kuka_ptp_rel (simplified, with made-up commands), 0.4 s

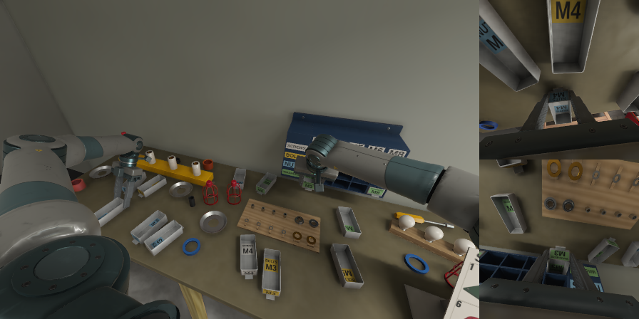R joints 91 -6 -99 70 -113 68 -115, 733 197 135, 47 15 -87, -30 95 0, 51. L joints 68 88 -95 64 94 -95 167, 257 810 21, -49 -9 -87, 20 -98 -1, 51. Torso joints 736. Base. Head 38 34. Camera 124 60 629, 65 51 -56, 62 -78 0

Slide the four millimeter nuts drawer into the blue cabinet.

R: PTP_REL {A1 -0.28, A2 -1.00, A3 0.17, A4 -3.29, A5 0.72, A6 -0.75, A7 -2.34}
R: GRIP(39.9)
L: PTP_REL {A1 0.01, A2 0.05, A3 0.01, A4 0.09, A5 -0.01, A6 0.00, A7 0.05}
L: GRIP(40.0)
